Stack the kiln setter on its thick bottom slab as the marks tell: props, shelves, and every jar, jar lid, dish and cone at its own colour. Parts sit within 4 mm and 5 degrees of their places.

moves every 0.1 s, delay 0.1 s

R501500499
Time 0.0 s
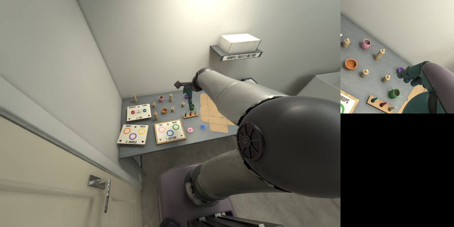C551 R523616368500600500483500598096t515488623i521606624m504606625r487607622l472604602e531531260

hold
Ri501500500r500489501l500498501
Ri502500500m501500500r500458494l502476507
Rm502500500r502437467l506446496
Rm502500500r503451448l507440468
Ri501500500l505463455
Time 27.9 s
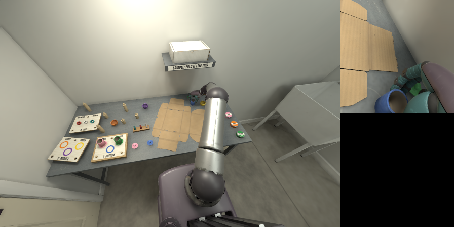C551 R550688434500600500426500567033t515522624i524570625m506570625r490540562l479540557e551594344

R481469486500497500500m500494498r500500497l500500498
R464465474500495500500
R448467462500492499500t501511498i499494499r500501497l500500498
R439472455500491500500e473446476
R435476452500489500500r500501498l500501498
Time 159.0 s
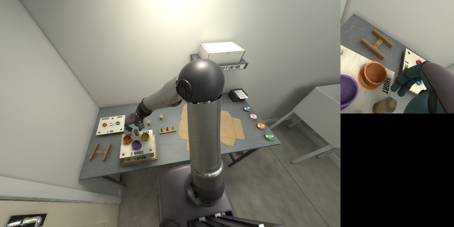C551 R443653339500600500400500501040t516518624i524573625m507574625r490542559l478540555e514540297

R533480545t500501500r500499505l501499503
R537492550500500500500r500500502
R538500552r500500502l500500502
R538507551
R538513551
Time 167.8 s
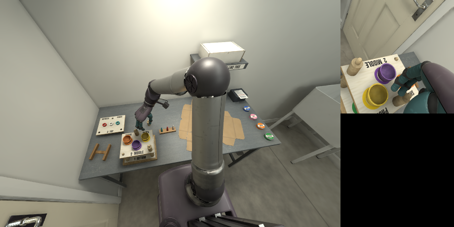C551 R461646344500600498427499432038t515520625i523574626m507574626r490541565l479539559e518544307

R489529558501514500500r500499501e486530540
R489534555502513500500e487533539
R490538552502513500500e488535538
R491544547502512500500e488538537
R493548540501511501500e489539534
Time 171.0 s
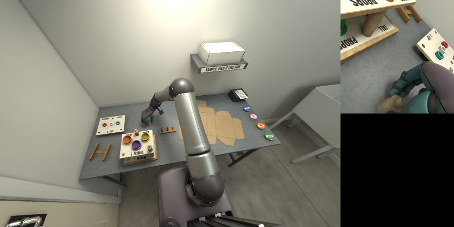C551 R454689376500600500410500455020t515526625i524562626m507562626r490540566l479539559e509576336

R501497499t501513497l501500497
R501485499r500500497
R499469498500498501500i499493498m500495498r500500497l501501498
R494452496500496501500l500500498e497476483
R487442492500494500500t502513497r500500497l500500498
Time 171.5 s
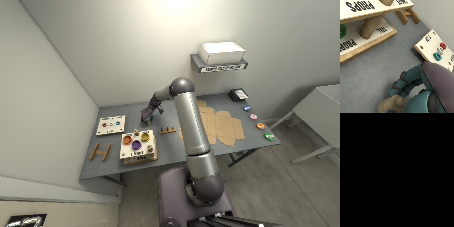C551 R454685376500600500411500455019t514528624i524562626m506562625r490540562l479540556e510574335

R479440485500492500500i499492498l500500498
R473442478500490500500t502515496m500494497r500501497l500501498
R469448469500490500500t502516496i498491497m500493497l500501498
R467454462500489500500
R468461454500489500500r500501499l500501499
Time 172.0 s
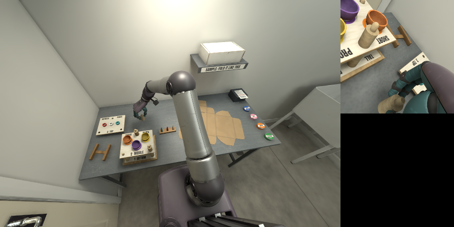C551 R445662370500600501416500445018t515528624i524561626m506562625r490540558l478541552e507562325

R470467449499488500500l500501499
R473474443499488500500
R477480439499488500500r500501499
R481485436500489500500e493481472
R485489434500489500500
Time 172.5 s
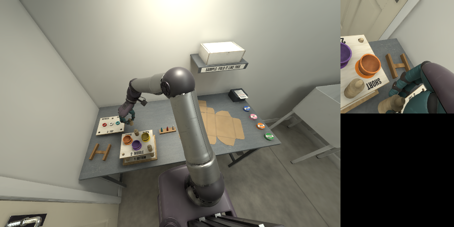C551 R433649348500600500427500432018t515528624i523561626m506561625r490542557l478542551e504553315

R490494432500489500500
R494499432500490500500
R498505432500490500500
R501511435500491500500
R503518447499493500500
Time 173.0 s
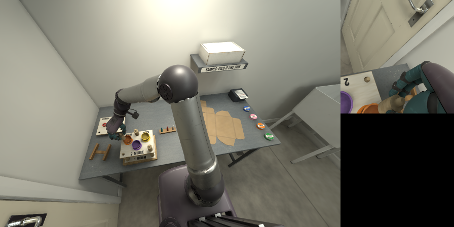C551 R428647318500600501439500420018t515528624i523561626m506561625r490542556l478542551e503545302

R504523462499495500500
R504518480
hold
hold
hold
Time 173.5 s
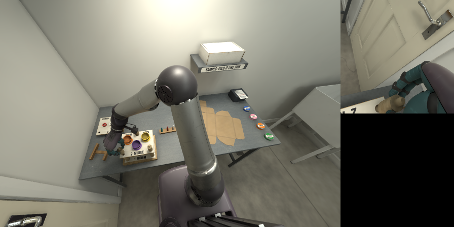C551 R429654306500600500444500417018t515528624i523561626m506561625r490542556l478542551e502546302

R501499499
hold
R501503499
R500509499
R500514499499500499500e490507505
R500515499
R501512499
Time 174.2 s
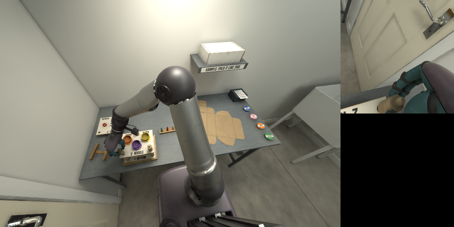C551 R428657305500600499444500417018t515528624i523561626m506561625r490542556l478542551e501547303

hold
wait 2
R501500499
hold
Rt501512497i499493498m500495498r500501500
Rt500504499i500498499m500498499
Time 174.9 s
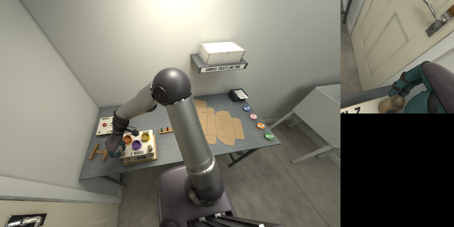C551 R428660305501600499444500417018t515528624i523561626m506561625r490542556l478542551e499548304

R501499500t500499500i500501500m500501500r500499500
Rt500497500i500503500m500503500r500499500
R501496500t500495500i500505500m500505500
R501484499t501484500i500519500m500518500r500500503l501498504
R499472502500501500500t501475500i500528500m500526500r500499504l500499503
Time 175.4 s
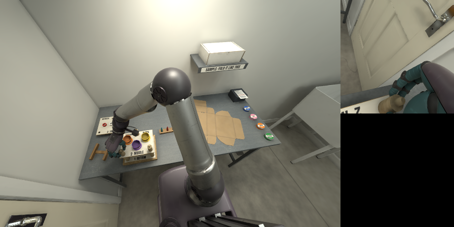C551 R428660305501600499444500417025t514524624i524565626m507565625r490542556l478542551e499548304

R490470518500504500500t500474500i500529500m500529500r500499507l500498505
R479477536500509500500l500499504
R470489552500513500500t500493499i500507499r500500504l500500503
R466497558500516500500l501500502
R465503559501518500500r500500502l501500502e478524521
